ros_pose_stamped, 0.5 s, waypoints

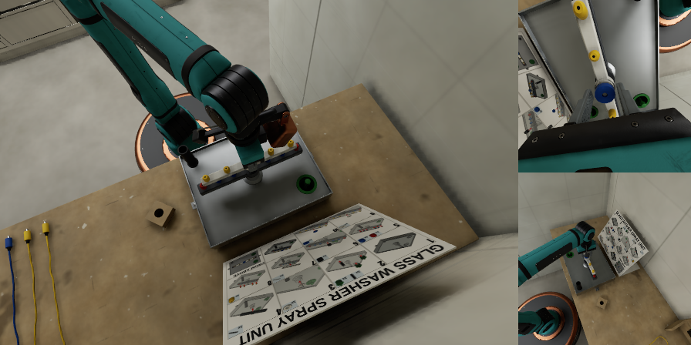R 473 240 167, 0 0 -100, -100 -7 0, 43. Camera 725 220 712, -36 6 -93, 29 95 -6
pose: {position: {x: 0.4726, y: 0.2397, z: 0.1668}, orientation: {x: -0.732, y: 0.682, z: -0.002, w: 0.001}}
gripper: {position: 0.0434}

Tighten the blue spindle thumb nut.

pose: {position: {x: 0.4725, y: 0.2405, z: 0.1670}, orientation: {x: -0.921, y: 0.389, z: -0.002, w: 0.000}}
